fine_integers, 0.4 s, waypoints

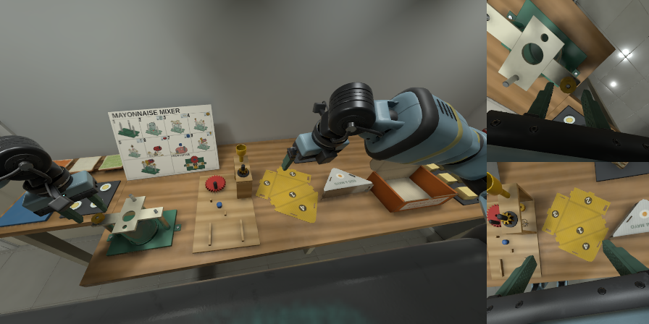R 415 -236 248, 33 3 -94, 11 -99 1, 109. L 386 379 164, 0 0 -100, -49 87 0, 46. Base. Head -8 44. Camera 100 -12 581, 71 -10 -69, -14 -99 0
41546,-23585,24848,-30838,-1772,-5270,10883,38619,37851,16447,-7883,30410,-15,4610,0,0,0,-1408,7684

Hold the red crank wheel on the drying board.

41525,-23544,24916,-30839,-1772,-5263,10883,38590,37852,16572,-18879,25116,-20,4610,5,27,2,-1397,7670
